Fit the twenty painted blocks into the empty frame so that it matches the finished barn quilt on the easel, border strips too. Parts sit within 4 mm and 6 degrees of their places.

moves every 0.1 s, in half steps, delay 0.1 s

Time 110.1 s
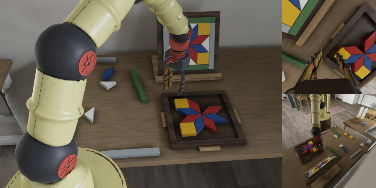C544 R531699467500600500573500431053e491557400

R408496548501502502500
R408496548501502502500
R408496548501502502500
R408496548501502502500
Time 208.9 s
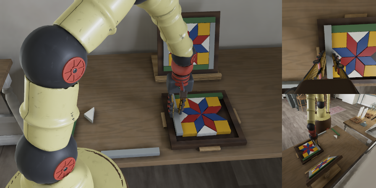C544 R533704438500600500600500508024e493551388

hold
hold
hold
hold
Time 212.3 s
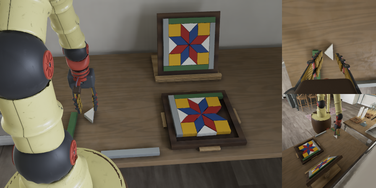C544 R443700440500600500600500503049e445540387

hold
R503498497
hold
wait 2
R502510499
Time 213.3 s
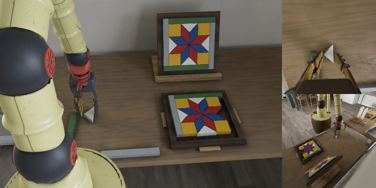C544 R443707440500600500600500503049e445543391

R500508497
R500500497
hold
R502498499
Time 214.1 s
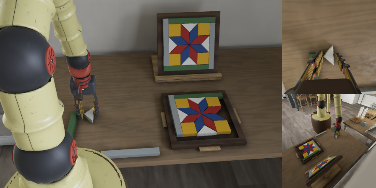C544 R444709440500600500600500503048e445545393

hold
hold
hold
hold
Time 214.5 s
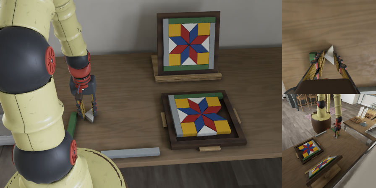C544 R443709440500600500600500503034e445545393

R502494499500500500493
R502482499500500500504
R502466499
R506450498
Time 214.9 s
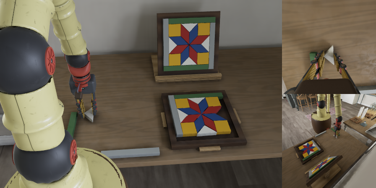C544 R444708440500600500600500503034e445544392

R513444497
R532452498
R554468497498498501500
R580482497
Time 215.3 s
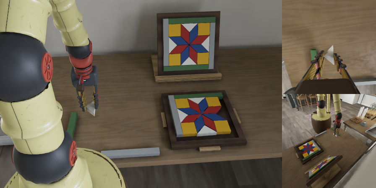C544 R448697440500600501600500503034e447538385

R597492499
R606496497
R607498496500500497500
R606498494
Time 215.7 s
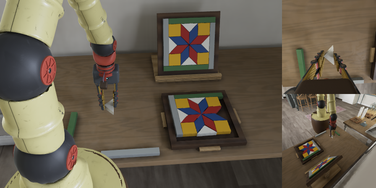C544 R469695440499600500600501504034e456538384

R604498496500498497500
R605498500
R606498497
R606498497
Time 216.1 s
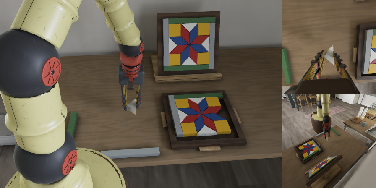C544 R491696439499600500600501505034e468539384

R606496497
R604496496500498497500
R603498497
R604498498
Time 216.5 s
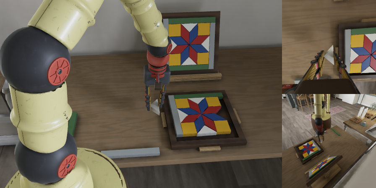C544 R511695439499600500600501505034e479542384

R604496498
R604496498
R604496498500498497500
R603498497
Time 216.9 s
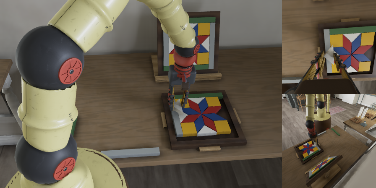C544 R537695439499600500600501506034e491547385

R603498497
R603502497
R603504497
R600506496500498497500
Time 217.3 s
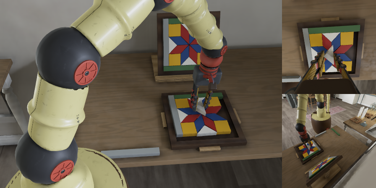C544 R560696439499600500600501506034e503554386

R593506497
R574504497
R554502497
R532500498
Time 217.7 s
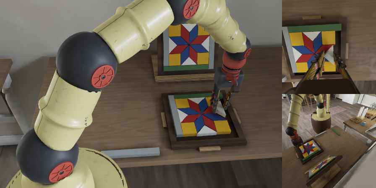C544 R577698439499600500600501507034e513562386

R514498499502500499500
hold
hold
hold
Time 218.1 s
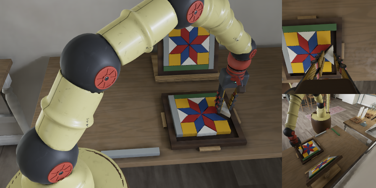C544 R582699439500600501600500507034e516564386

R499496498
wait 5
R495496497
hold
hold
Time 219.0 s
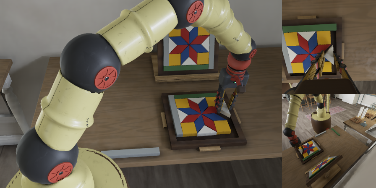C544 R581699439500600501600500507034e516564386

R499494498
hold
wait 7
R497504500
R497510500499502498500
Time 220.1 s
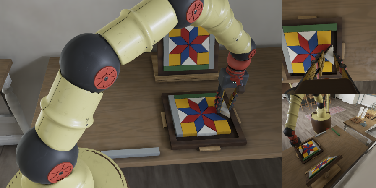C544 R581698438500600501600500507034e516564386

R497514500
R497514500502502499500
R496514498
R495510497
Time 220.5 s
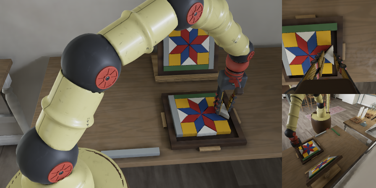C544 R581702439500600500600500506034e516566387

R492504496
R490500498
R493498498
R496498498500500500510
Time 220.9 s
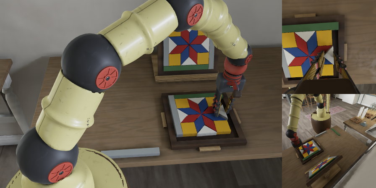C544 R580704439500600501600499506034e516566387

R497498497500500500506
hold
hold
hold
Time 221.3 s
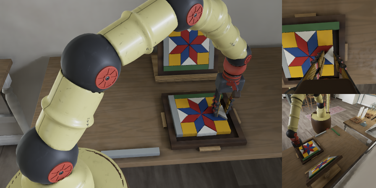C544 R580704439500600501600500506034e516566388

hold
hold
hold
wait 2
R497488500
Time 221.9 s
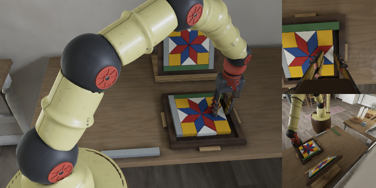C544 R580704439500600501600499506040e516566388

R496482498
R483474495
R465474492
R440476489
